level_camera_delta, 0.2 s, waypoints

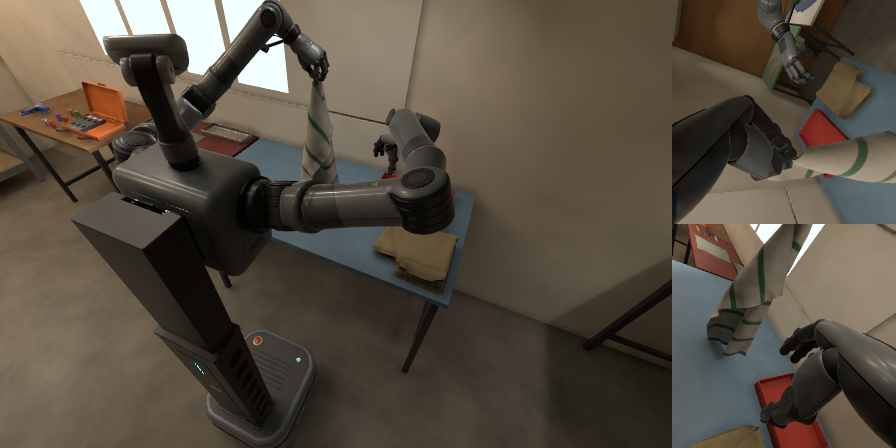R 166 542 845, -6 98 17, -33 -18 93, 72, tips 17 3 123, 28 91 124, 6 91 124, -17 91 121. L -60 363 1066, 22 91 35, -86 1 52, 0, tips 12 -39 123, 23 -45 123, 6 -51 126, -13 -48 121. Base. Camera 965, 1 70 71, 100 -1 0

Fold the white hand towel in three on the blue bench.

R500500500500500500501t500500500i500500500m500500500r500500500 L499499501500500500501t508471487i498515493m500512494r500500500 B500500500
